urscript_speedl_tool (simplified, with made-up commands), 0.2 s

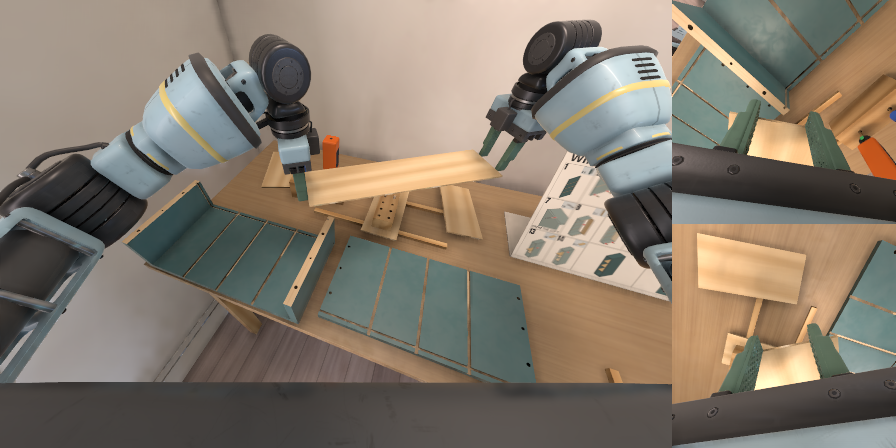R 371 305 459, 1 100 -1, 21 -1 -98, 49. L -74 309 364, 2 100 0, -21 0 98, 50. Base. Head 0 50. Camera 562, 0 77 64, 100 0 0

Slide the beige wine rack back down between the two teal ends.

right: speedl(in_tool([0.000, 0.000, 0.000, 0.00, 0.00, 0.00]), a=5)
right: rq_move(139)
left: speedl(in_tool([0.000, 0.000, 0.000, 0.00, 0.00, 0.00]), a=5)
left: rq_move(140)
set_base([0.008, 0.038, 0.06])
set_head([0.00, 0.00])
